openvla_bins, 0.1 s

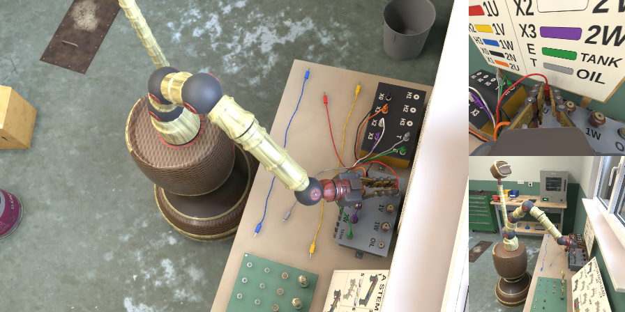R 470 94 1658, 93 -2 36, 17 91 -37, 12. Camera 1788, -17 -36 -92

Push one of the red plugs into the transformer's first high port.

128 129 130 128 128 128 0
